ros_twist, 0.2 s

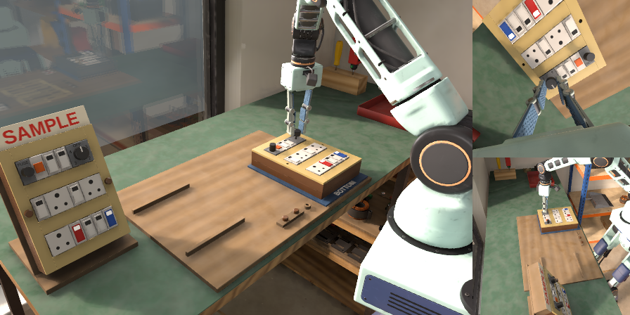R 456 -332 111, 0 0 -100, 51 86 0, 26. Base. Camera -5 668 611, 48 -73 -49, -83 -56 2

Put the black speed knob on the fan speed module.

twist: {linear: {x: 0.000, y: 0.000, z: -0.024}, angular: {x: 0.00, y: 0.00, z: -0.02}}
gripper: {position: 0.017}
cmd_vel: {linear: {x: 0.000, y: 0.000}, angular: {z: 0.00}}
